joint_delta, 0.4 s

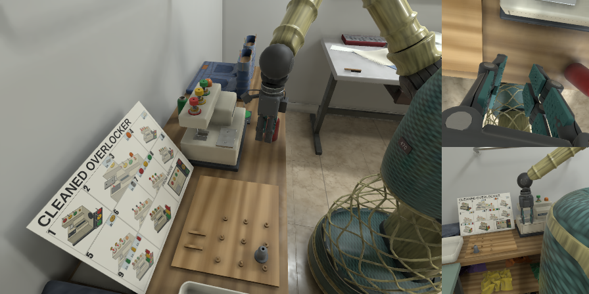R joints 140 20 45 112 -49 -59 79, 636 -20 152, 0 -1 -100, -30 -95 1, 35. Torso joints 470. Base. Camera 750 582 617, 4 -75 -66, -100 -5 0

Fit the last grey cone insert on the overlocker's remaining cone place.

R471402541430542506554500 B500500500
